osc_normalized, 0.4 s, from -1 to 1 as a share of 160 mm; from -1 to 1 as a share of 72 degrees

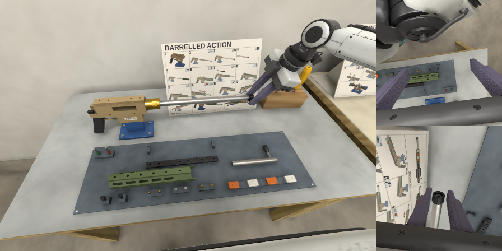R 579 -294 947, 21 29 -93, -98 3 -21, 31. L 166 256 1210, 0 0 -100, 0 100 0, 128. Base. Head -6 51. Camera 146 -8 1347, 63 -6 -78, -10 -99 0

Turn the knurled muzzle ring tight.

[-0.030, 0.025, 0.017, -0.203, -0.094, -0.041, 0.51, 0.000, 0.000, 0.000, 0.000, 0.000, 0.000, -1.00, 0.000, 0.000, 0.000, 0.000, 0.000]
